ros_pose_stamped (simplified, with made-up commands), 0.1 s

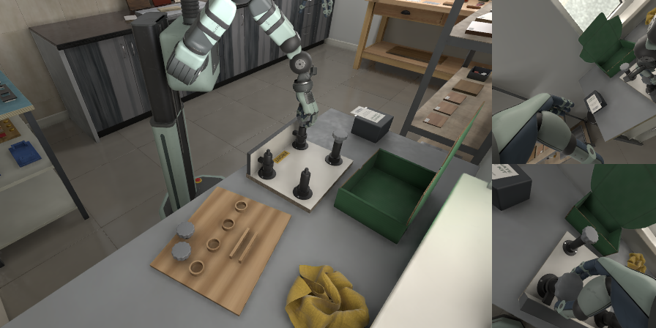R 477 -212 131, -20 25 -95, 61 -73 -32, 36, tips 12 12 105, 20 62 105, 5 59 105, -9 36 47. L 491 43 423, 0 1 -100, -91 41 1, 81, tips 13 10 103, 18 -89 104, 3 -89 105, -11 -90 102. Base. Camera 358 -1107 669, -7 76 -65, 100 9 0
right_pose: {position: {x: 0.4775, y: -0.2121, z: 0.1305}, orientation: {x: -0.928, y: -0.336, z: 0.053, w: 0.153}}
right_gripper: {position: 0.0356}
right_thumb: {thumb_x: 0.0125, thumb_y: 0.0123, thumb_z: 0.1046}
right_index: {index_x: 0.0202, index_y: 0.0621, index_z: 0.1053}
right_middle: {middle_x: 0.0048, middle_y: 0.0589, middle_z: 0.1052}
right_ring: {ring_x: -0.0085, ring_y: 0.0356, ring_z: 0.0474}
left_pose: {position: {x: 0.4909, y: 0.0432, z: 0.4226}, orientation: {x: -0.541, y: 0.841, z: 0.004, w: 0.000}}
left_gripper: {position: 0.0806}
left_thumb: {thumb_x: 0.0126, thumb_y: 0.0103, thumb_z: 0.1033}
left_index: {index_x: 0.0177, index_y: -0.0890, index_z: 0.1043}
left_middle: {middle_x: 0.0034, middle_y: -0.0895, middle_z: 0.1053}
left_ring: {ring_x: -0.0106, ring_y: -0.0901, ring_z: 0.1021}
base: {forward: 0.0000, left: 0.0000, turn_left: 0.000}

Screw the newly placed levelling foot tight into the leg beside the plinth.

right_pose: {position: {x: 0.4786, y: -0.2117, z: 0.1308}, orientation: {x: -0.983, y: -0.088, z: 0.014, w: 0.158}}
right_gripper: {position: 0.0206}
right_thumb: {thumb_x: 0.0145, thumb_y: 0.0253, thumb_z: 0.1026}
right_index: {index_x: 0.0189, index_y: 0.0552, index_z: 0.1038}
right_middle: {middle_x: 0.0046, middle_y: 0.0501, middle_z: 0.1028}
right_ring: {ring_x: -0.0085, ring_y: 0.0366, ring_z: 0.0464}
left_pose: {position: {x: 0.4906, y: 0.0434, z: 0.4226}, orientation: {x: -0.541, y: 0.841, z: 0.004, w: 0.000}}
